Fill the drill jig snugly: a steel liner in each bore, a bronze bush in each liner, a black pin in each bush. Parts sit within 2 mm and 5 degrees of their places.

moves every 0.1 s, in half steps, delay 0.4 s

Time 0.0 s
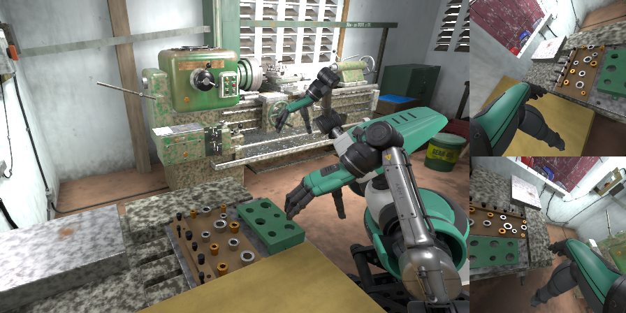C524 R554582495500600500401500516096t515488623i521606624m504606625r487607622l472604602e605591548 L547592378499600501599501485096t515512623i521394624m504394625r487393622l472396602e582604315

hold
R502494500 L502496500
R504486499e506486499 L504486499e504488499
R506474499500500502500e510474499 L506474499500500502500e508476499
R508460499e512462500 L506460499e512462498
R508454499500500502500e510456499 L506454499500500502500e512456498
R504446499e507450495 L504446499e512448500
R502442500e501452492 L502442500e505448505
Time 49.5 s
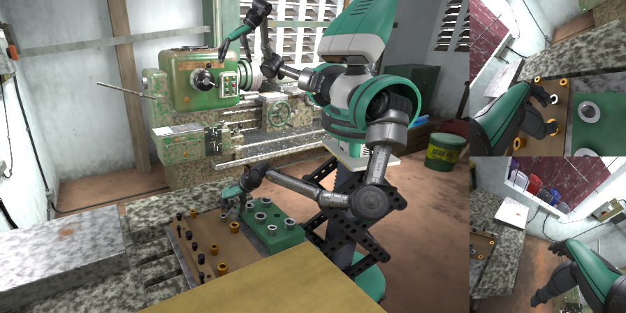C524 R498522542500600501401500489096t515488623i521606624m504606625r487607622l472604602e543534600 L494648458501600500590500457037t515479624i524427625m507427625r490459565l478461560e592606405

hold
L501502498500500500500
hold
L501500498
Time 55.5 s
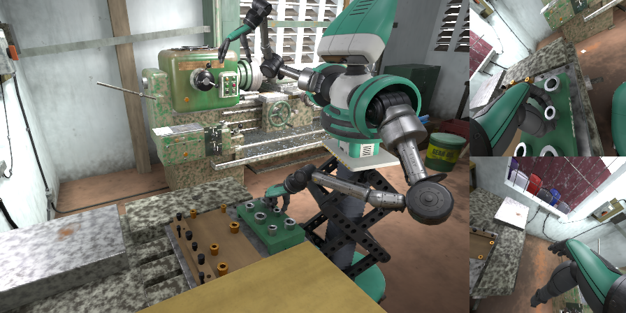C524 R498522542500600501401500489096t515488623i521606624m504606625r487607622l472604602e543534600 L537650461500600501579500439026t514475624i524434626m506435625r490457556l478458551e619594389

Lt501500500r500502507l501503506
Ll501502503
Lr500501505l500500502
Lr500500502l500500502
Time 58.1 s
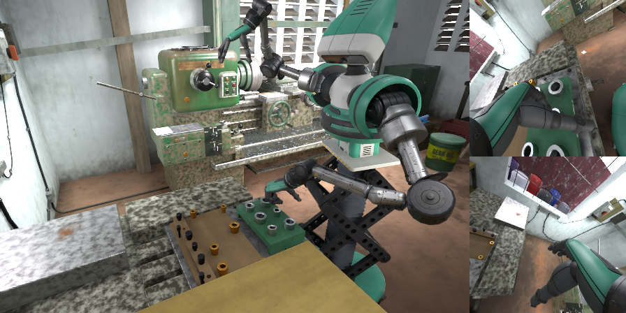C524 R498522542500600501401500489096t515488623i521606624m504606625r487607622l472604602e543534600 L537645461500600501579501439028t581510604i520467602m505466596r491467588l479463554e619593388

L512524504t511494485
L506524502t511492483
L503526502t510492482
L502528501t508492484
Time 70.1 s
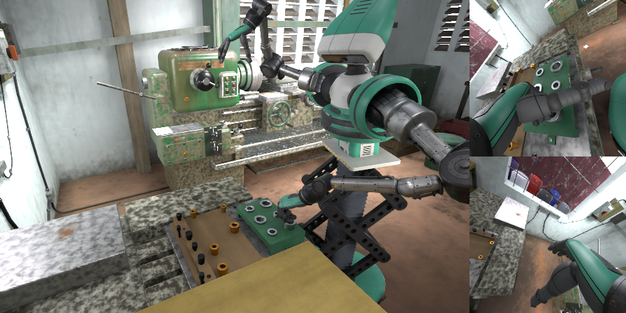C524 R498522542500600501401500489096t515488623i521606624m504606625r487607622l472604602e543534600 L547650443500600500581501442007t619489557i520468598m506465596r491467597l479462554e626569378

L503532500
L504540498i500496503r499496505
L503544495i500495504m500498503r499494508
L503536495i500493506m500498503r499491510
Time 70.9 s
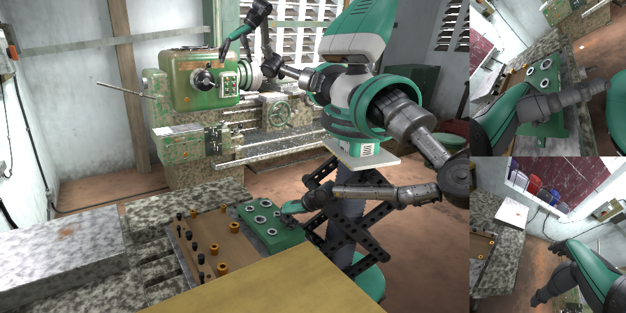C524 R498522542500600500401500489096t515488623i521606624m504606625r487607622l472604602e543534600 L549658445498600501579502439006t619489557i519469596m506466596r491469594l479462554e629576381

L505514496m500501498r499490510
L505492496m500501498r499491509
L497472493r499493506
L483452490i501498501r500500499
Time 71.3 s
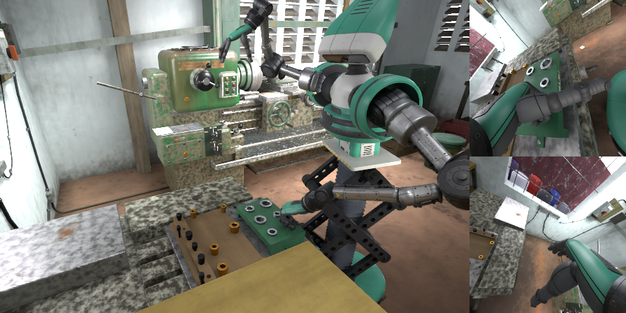C524 R499522542500600501401500489096t515488623i521606624m504606625r487607622l472604602e543534600 L549658445498600500579502439007t619489557i519469597m506464598r490466597l479462554e629576381

L478452489i500505494r501507493
L487470493i500506493r501507493
Li499505495
L501498498i499502497r500502498
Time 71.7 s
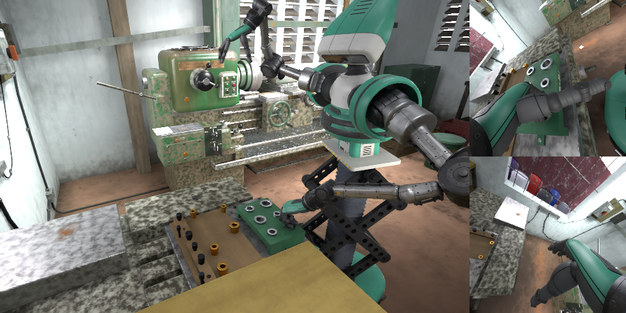C524 R498522542500600501401500489096t515488623i521606624m504606625r487607622l472604602e543534600 L549655444499600500579501439010t619489557i520462606m506465596r489458605l479462554e628573380

hold
L500498500
hold
Lt493507515i502482518m499485516r500501486l500498506
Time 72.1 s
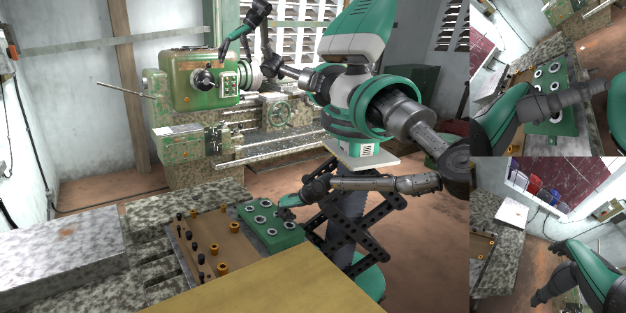C524 R498522542500600501401500489096t515488623i521606624m504606625r487607622l472604602e543534600 L546649443500600501579501439007t619489557i520467599m506465596r490465598l479462554e624566377

L493498500t471517541i505456528m501458529r500493469
L482496502500498500500t443517556m501461525
L455494505500494500500t417507549
L429492506499492502500t424496527
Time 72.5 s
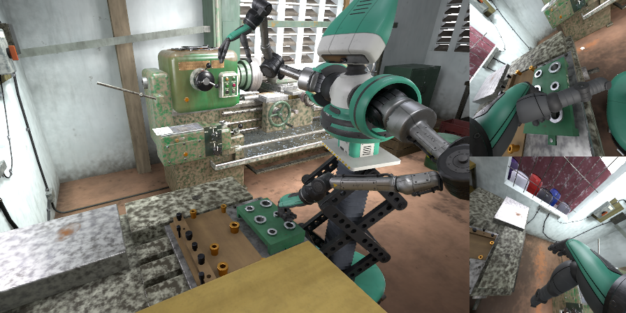C524 R498522542500600501401500489096t515488623i521606624m504606625r487607622l472604602e543534600 L546649443500600501579500439007t619489557i519468598m506465596r490466597l479462554e624566377

L403492512499490502500
L392492514500490500500t480491501
L385494516500488500500t495488500
L383496515499488502500t499488500
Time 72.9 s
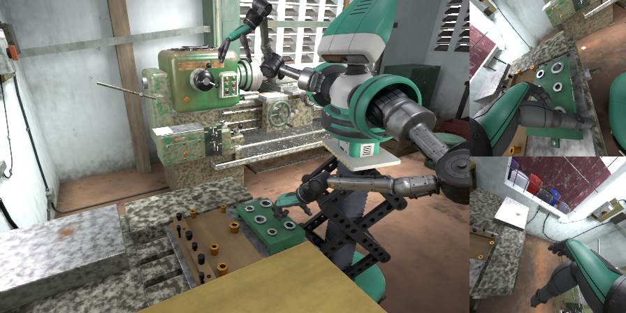C524 R498522542500600501401500489096t515488623i521606624m504606625r487607622l472604602e543534600 L542648443500600500580500441067t563508616i524426625m506425625r490460567l479461560e624572378

L386502514499488502500t500489500
L393506512499488502500t500500499
L415516508499490502500t500490499i499506499m500506499r500500498l500500498
L439522506t500498500i499500500m500500501r500501500l500500499
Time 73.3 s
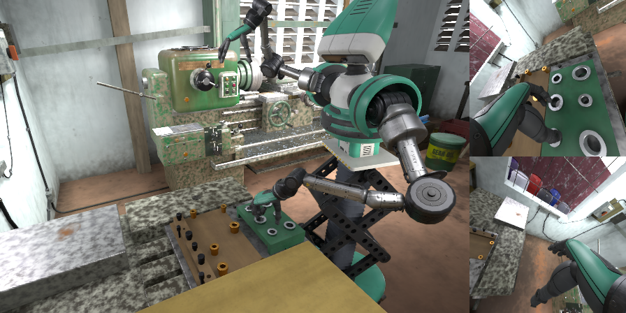C524 R498522542500600501401500489096t515488623i521606624m504606625r487607622l472604602e543534600 L522647445500600501584500446057t515496625i524424626m506424625r490459566l479461560e614593388

L469528502500496503500t500495500i500501500m500501500
L488528499i501497500m500497500r500500501l500500501
L500522497m500498500
Li500498500
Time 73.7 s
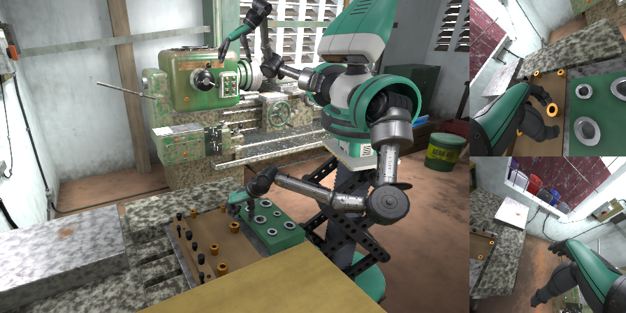C524 R498522542500600501401500489096t515488623i521606624m504606625r487607622l472604602e543534600 L501648449501600500588499452047t515488624i524425625m506425625r490459566l479461560e598603399

hold
hold
L501514498t500497500i500503500m500503500
L501526498t500495500i500505500m500505500
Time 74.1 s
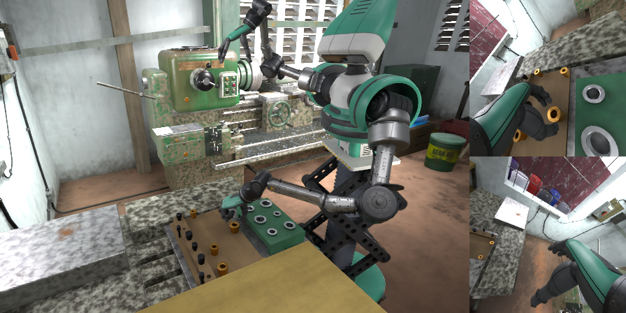C524 R498522542500600501401500489096t515488623i521606624m504606625r487607622l472604602e543534600 L497653449500600501589500454043t515483624i524425625m506424625r490460566l479461560e595605402

L500526500m500505500
L500512500t500496500i500505500m500505500
Lt500497500i500505500m500505500
Lt500497500i500505500m500505500
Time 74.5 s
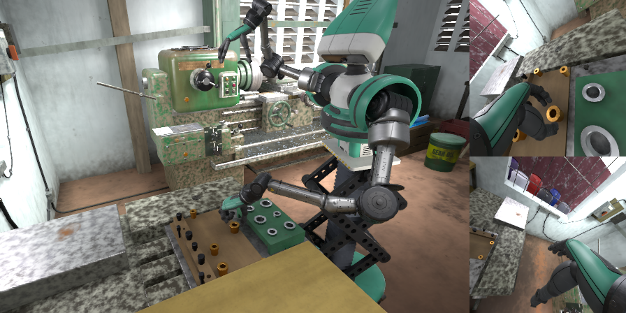C524 R498522542500600501401500489096t515488623i521606624m504606625r487607622l472604602e543534600 L497655449500600501589500454041t515481624i524425625m506425625r490460566l479461560e596605402

Lt500498500i500501500m500501500
Lt501491498i499503499m500503498r500500498l500500498
Lt501484496i499506498m500506497r500500497
Lt501483496i499507498m499507497l501500497
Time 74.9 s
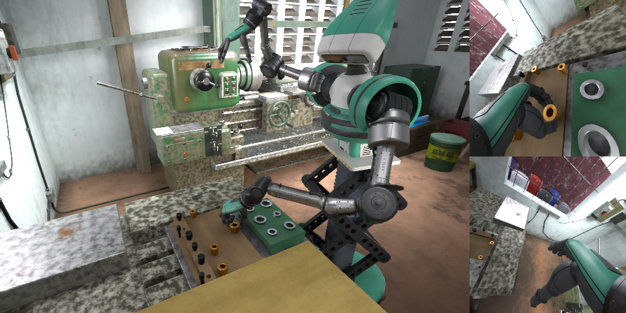C524 R498522542500600501401500489096t515488623i521606624m504606625r487607622l472604602e543534600 L497658449500600501589501454032t515478624i524431626m506431626r490460566l479461560e596606403

Lt501483496i499509498m499508498r500500497
L500496500r500500497l501499498
L500484500l500500498
L500470500r500500497l500500498
L504458505
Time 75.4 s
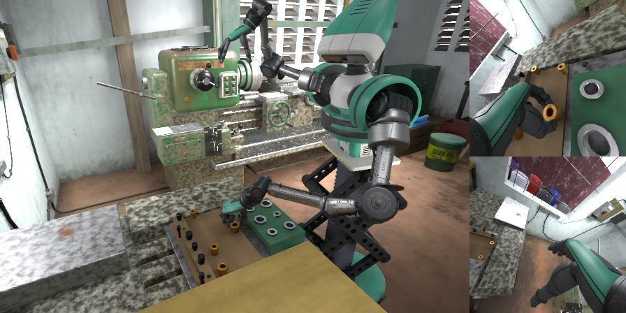C524 R498522542500600501401500489096t515488623i521606624m504606625r487607622l472604602e543534600 L497658449500600501589500454030t515476624i524431625m506432625r490460564l479461558e596606403

L512450514r500500497l500499498
L532448531500502500500
L552450547501504498500
L571460563501506498500r499499498l500499498
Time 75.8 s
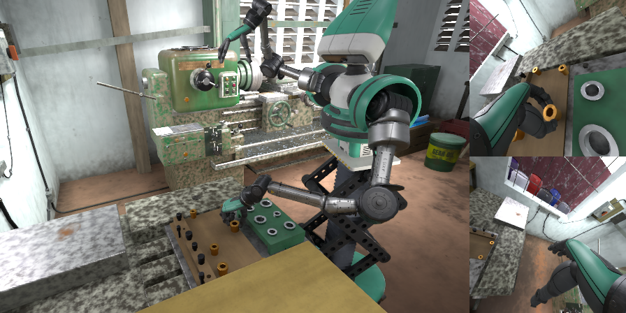C524 R498522542500600501401500489096t515488623i521606624m504606625r487607622l472604602e543534600 L497655449500600501589501454029t515476624i524431625m506432625r491460561l479460555e596605402

L580470574500508500500
L585484578500508500500
L583494577501508498500r500498499
L576502569501506498500
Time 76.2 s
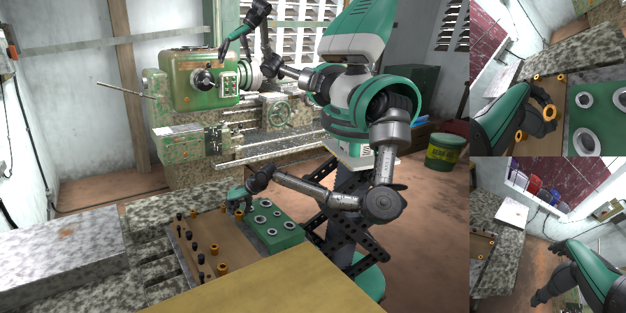C524 R498522542500600501401500489096t515488623i521606624m504606625r487607622l472604602e543534600 L503646454500600501588501453029t515476624i524432625m506432625r491460558l479459553e598604400

L563508560500506500500
L542510540
L524510522
L508508506
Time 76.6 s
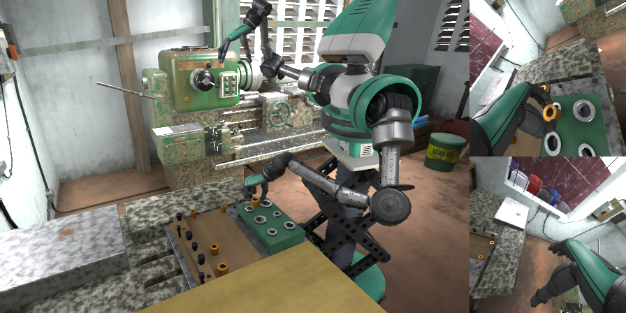C524 R498522542500600501401500489096t515488623i521606624m504606625r487607622l472604602e543534600 L519642469500600501586501449029t515476624i524432625m506432625r490459556l478458551e604606401

hold
L500502500
hold
hold
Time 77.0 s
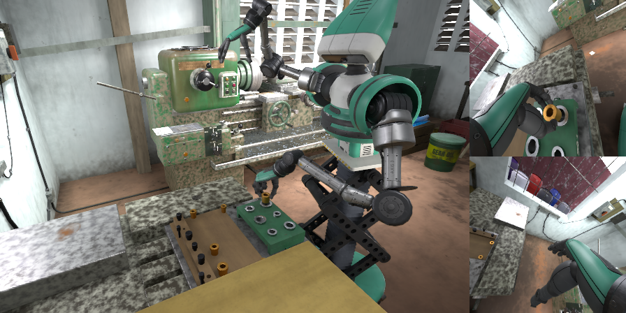C524 R498522542500600501401500489096t515488623i521606624m504606625r487607622l472604602e543534600 L528644477499600501584501447029t515476624i524432625m506432625r490457556l478458551e608608404

hold
L498500499t500484496m501508497
L497502500
L497506500
L500510500
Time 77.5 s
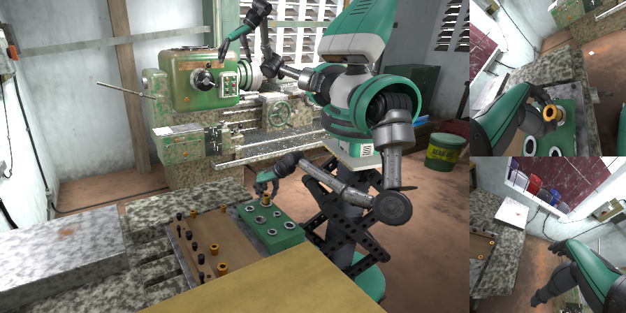C524 R498522542500600501401500489096t515488623i521606624m504606625r487607622l472604602e543534600 L529645478500600501584501446029t515476624i524432625m506432625r490457556l478458551e608609404

L501514498
L503514500
L501512498
L500510500
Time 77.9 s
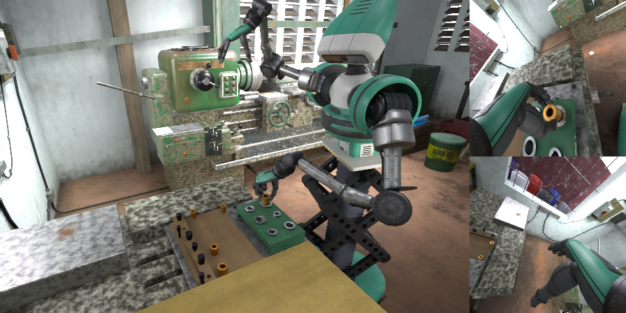C524 R498522542500600501401500489096t515488623i521606624m504606625r487607622l472604602e543534600 L528646478500600501584501446029t515476624i524432625m507432625r490457556l478458551e608609404

hold
hold
hold
L500502500t501492498i499504499m500504499
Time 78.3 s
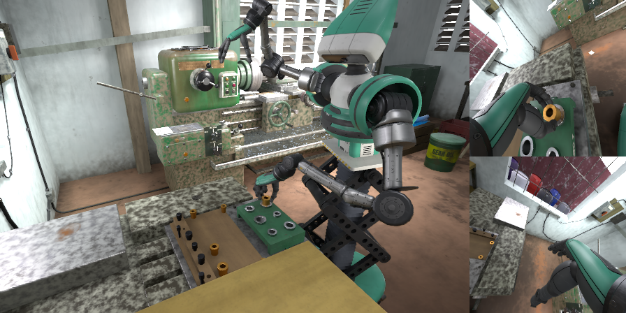C524 R498522542500600501401500489096t515488623i521606624m504606625r487607622l472604602e543534600 L528648478499600501584501446029t515476624i524432625m507432625r490457556l478458551e609609404

L500498500t501500500i500501500m500501500
L500496500t500501500i500499500m500499500
L500494500t500501500i500498500m500498500
L500484500t500501500i500498500m500498500
L500474497t500502500i500497500m500497500
L497472493t500503500i500497500m500497500
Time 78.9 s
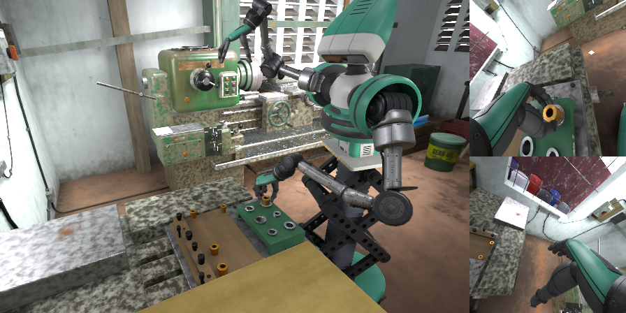C524 R498522542500600501401500489096t515488623i521606624m504606625r487607622l472604602e543534600 L528648478500600501584501446031t515478624i524431625m507432625r490457556l478458551e609609404

L492476484500502500500t500502500i500497500m500496500r500500503l500501501
L481484462500504500500i500498500r500501504l500502505
L468490438500506500500r500502507l500501504
L459498416501508498500l500501503
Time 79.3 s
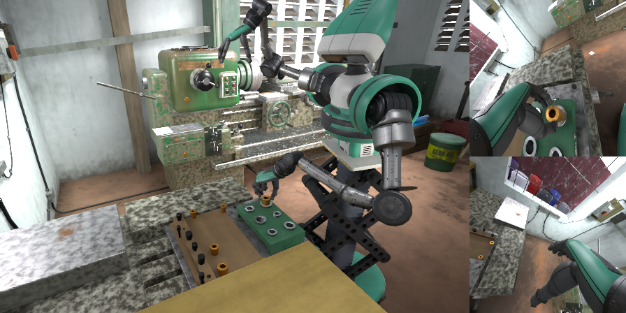C524 R498522542500600501401500489096t515488623i521606624m504606625r487607622l472604602e543534600 L528644478500600501584501446036t515480624i524428625m507428625r490457556l478458551e608609404

L452502406501510498500r500500503l500500502
L449504399500510500500r500500502
L449508399500510500500r500500502l501500502
L449512399500508500500
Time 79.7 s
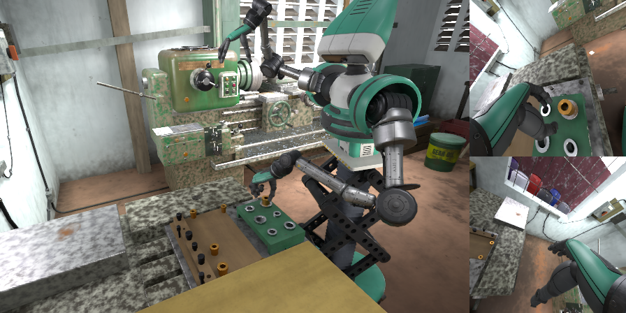C524 R498522542500600501401500489096t515488623i521606624m504606625r487607622l472604602e543534600 L524641469500600501583501444040t515481624i524426625m507425625r490459562l478460555e607605399

L451514401498508499500r500500502l500500502
L449514399497510500500l500500502
L449516399499510502500
L449518399500510500500
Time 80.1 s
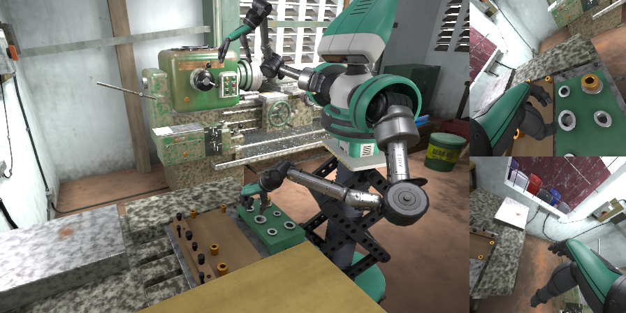C524 R498522542500600501401500489096t515488623i521606624m504606625r487607622l472604602e543534600 L514643449500600501578501438041t515481624i524426625m507425625r490459565l478460557e605596391

L451518401500510500500
L451518401499510502500
L452520402499508502500
L455520409497508500500
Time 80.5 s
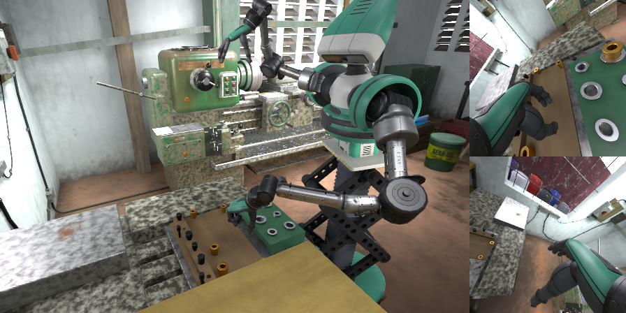C524 R498522542500600501401500489096t515488623i521606624m504606625r487607622l472604602e543534600 L503646429500600501574501433041t515481624i524426625m507425625r490459566l478460559e601593389

L462520423497506500500
L475518450497504500500
L488516472
L497512490500502500500
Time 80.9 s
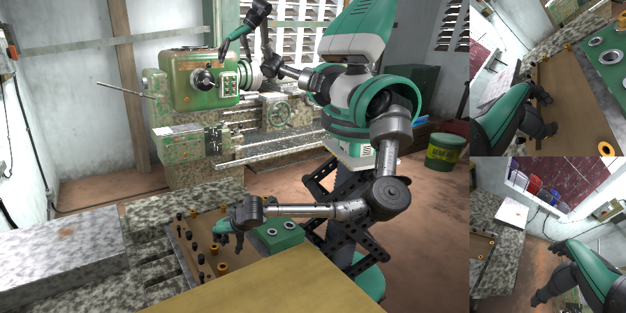C524 R498522542500600501401500489096t515488623i521606624m504606625r487607622l472604602e543534600 L494649409500600502570501428041t515481624i524426625m507425625r490459566l478460560e593593392

L501506496
hold
hold
L500514500t500495500i500505500m500505500
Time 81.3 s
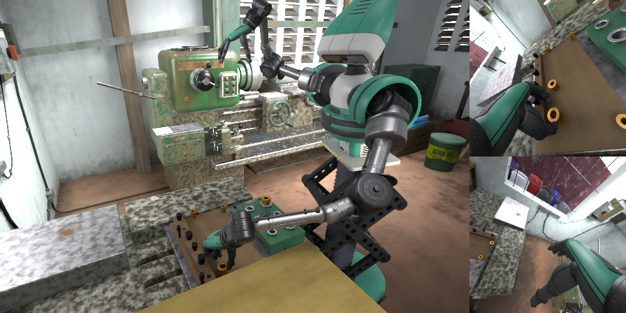C524 R498522542500600501401500489096t515488623i521606624m504606625r487607622l472604602e543534600 L489653400500600501568501426041t515481624i524426625m507425625r490459566l478460560e584592396

L500524500
L500522500i500505500m500505500
L500510500t500496500i500505500m500505500
Li500505500m500506500
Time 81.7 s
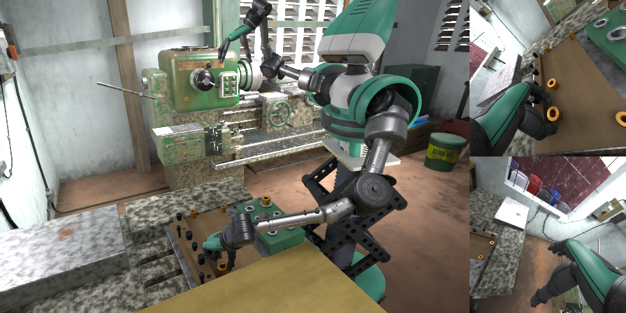C524 R498522542500600501401500489096t515488623i521606624m504606625r487607622l472604602e543534600 L489654400500600501567501426040t515481624i524426625m507425625r490459566l478460560e584593396

Lt500501500i500501500m500501500
Lt501494499i499502499m499503499r500500499l501500499
Lt501487497i499505498m499505497r500500497l501500497
Lt502482496i499507498m499507497
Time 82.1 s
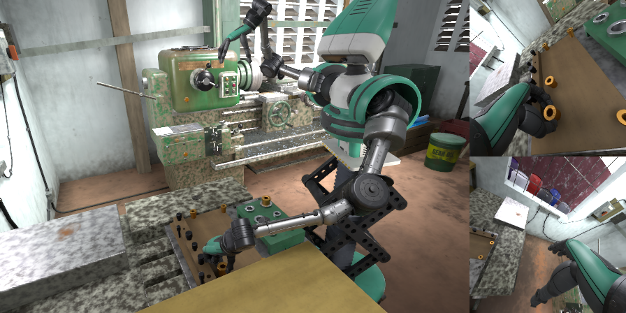C524 R498522542500600501401500489096t515488623i521606624m504606625r487607622l472604602e543534600 L489657400500600501567501426029t515476624i524432626m507431626r490459566l478460560e583594397

Lm500507497r500500497
Li499508498m500508497r500500497l500500498
Lt501484496l500500498
L504494505r500500497l500500498
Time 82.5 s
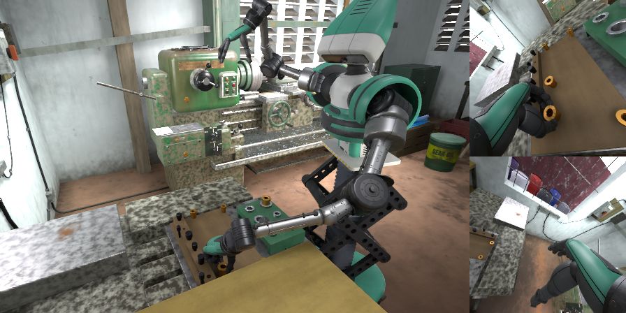C524 R498522542500600501401500489096t515488623i521606624m504606625r487607622l472604602e543534600 L489657400500600501567501426027t515475624i524434625m506433625r490459564l479460558e583594397

L510486514500498500500r500500497l500499498
L522478535500494500500
L534472556500492500500r500499497l500499498
L547470575500490500500
L553468584502488501500
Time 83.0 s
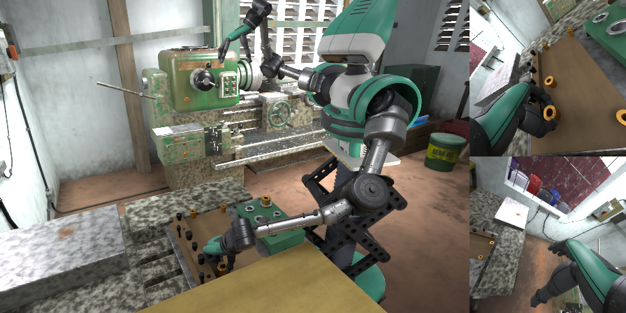C524 R498522542500600501401500489096t515488623i521606624m504606625r487607622l472604602e543534600 L489657401500600501567501426026t515475624i524434625m506433625r490460561l479460555e583594397

L555468591502488501500r499499499l500499498
L557468592503488500500
L557468592501488498500
L556470590501488498500r500499499
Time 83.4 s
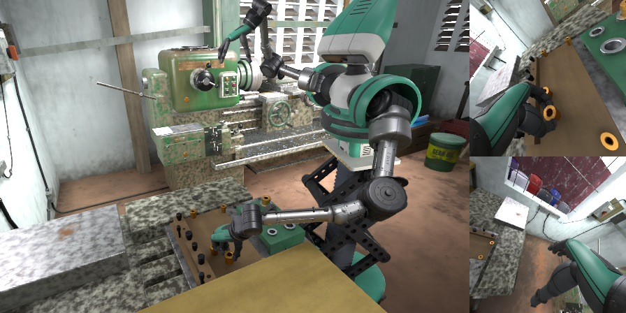C524 R498522542500600501401500489096t515488623i521606624m504606625r487607622l472604602e543534600 L495653410500600500571500430026t515475624i524434625m506433625r490459557l478459552e593594393

L555476591500488500500
L555482588503486500500
L551490581503488500500
L541496566501490498500
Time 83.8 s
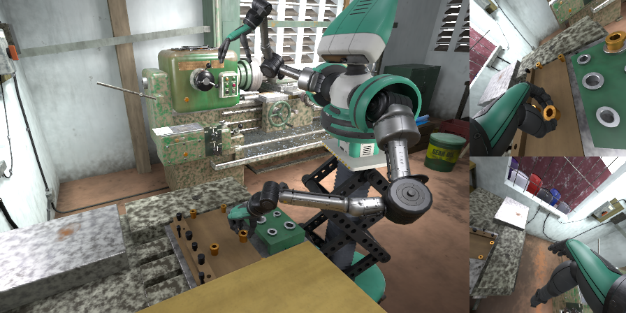C524 R498522542500600501401500489096t515488623i521606624m504606625r487607622l472604602e543534600 L506647428500600501577501436026t515475624i524434625m506433625r490458556l478458551e604592388

L526502546
L516506526
L506506509500498500500
hold
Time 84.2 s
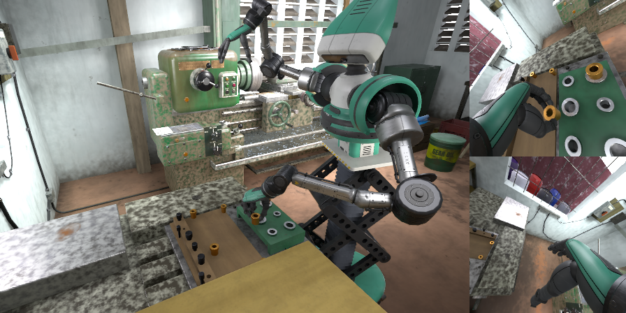C524 R498522542500600501401500489096t515488623i521606624m504606625r487607622l472604602e543534600 L517643445500600501582501443026t515475624i524434625m506433625r490457556l478458550e610593388

L500500500
hold
hold
L500502500t500484496m500508498
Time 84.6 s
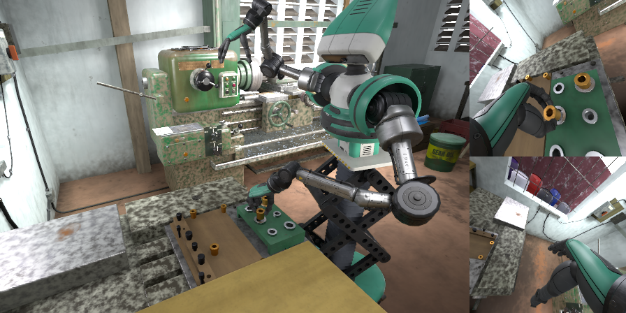C524 R498522542500600501401500489096t515488623i521606624m504606625r487607622l472604602e543534600 L521644452500600501584500446026t515475624i524434625m506433625r490457556l478458550e611595390

L499504502
L500506503
L500508503
L500514500
L500516500
hold
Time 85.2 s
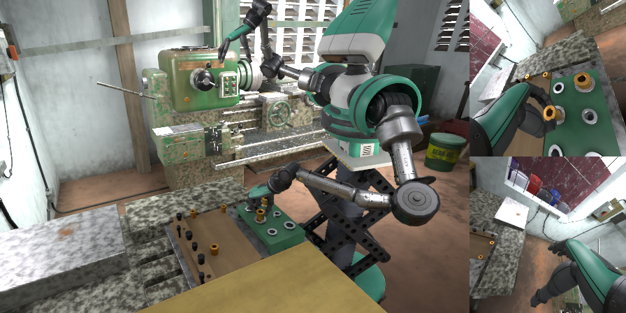C524 R498522542500600501401500489096t515488623i521606624m504606625r487607622l472604602e543534600 L521645452500600501584500446026t514475624i524434625m506432626r490457556l478458550e611596390

L503508500
hold
Lt503484496
L501504498
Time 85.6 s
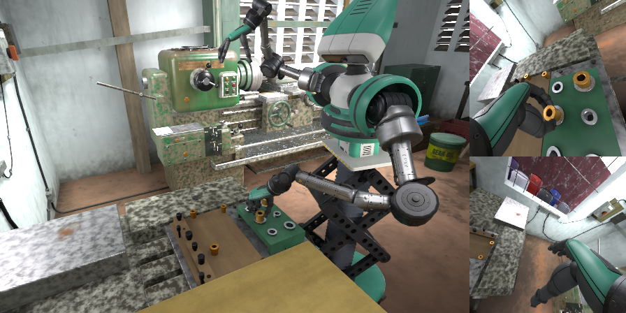C524 R498522542500600501401500489096t515488623i521606624m504606625r487607622l472604602e543534600 L521647452500600501584501446026t513475624i524434625m506432626r490457556l478458550e611596391

Lt501492498i499504499m500504498
L500500500t499500500i500501500m500501500
L500498500t500501500i500499500m500499500
L500496500t500501500i500498500m500498500
L501490498t500501500i500497500m500498500
L500482500t500502500i500497500m500497500
L497478498t500503500i500497500m500497500
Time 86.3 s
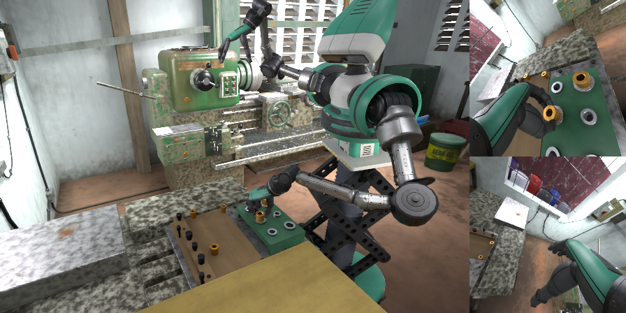C524 R498522542500600501401500489096t515488623i521606624m504606625r487607622l472604602e543534600 L521647452500600501584500446028t513476624i524434625m507432626r490457556l478458550e611597391

L492476494t501502500i500497500m500497500r500501502l500501502
L478480482r500501504l500501503
L459488468500498500500t501500500i500498500r500503505l501502506
L438498453500496500500t501500500r500501506l501501503
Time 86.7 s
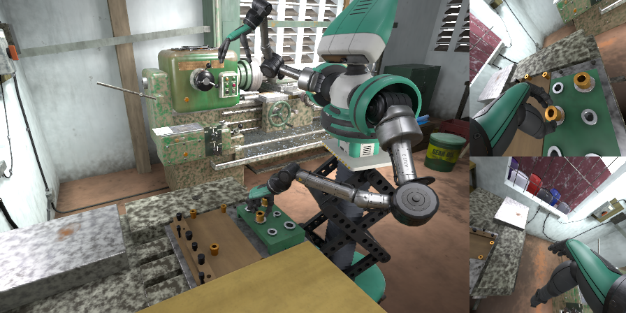C524 R498522542500600501401500489096t515488623i521606624m504606625r487607622l472604602e543534600 L521645452500600501584500446033t513478624i524430625m507429626r490457556l478458550e611596391

L426506442500494500500r500500504l500500502
L419514435500494500500r500500504l500500502
L416522435499494502500r500500502
L415526434499494502500r500500502
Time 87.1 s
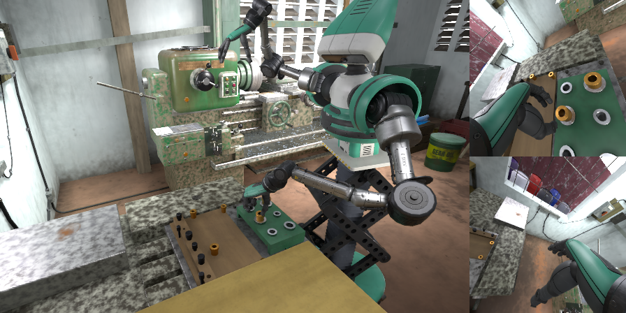C524 R498522542500600501401500489096t515488623i521606624m504606625r487607622l472604602e543534600 L515642448500600501585500447037t514479624i524427625m507426626r490460560l478460555e608595390

L416528435499494502500l500500502
L422528437499494502500r500500501
L432528444
L449526458499496502500l501501501
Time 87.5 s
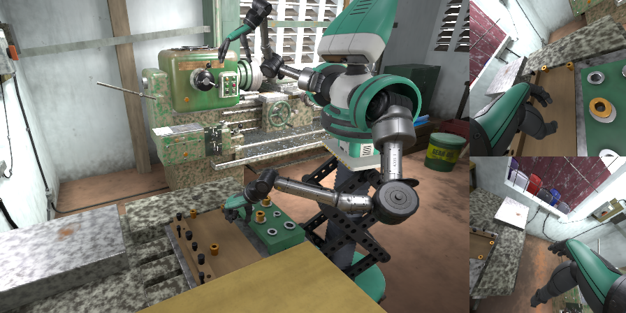C524 R498522542500600501401500489096t515488623i521606624m504606625r487607622l472604602e543534600 L499645435500600501587500450037t514479624i524427625m507426626r490460565l478460557e600596393

L469520475
L485516490
hold
L500504500
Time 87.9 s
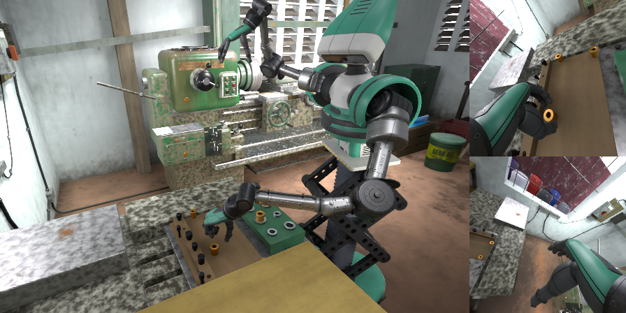C524 R498522542500600501401500489096t515488623i521606624m504606625r487607622l472604602e543534600 L484651423500600501588500453037t514479624i524427625m507426626r490460566l478460559e588598398

hold
hold
hold
L500512500t501498500i500502500m500504499
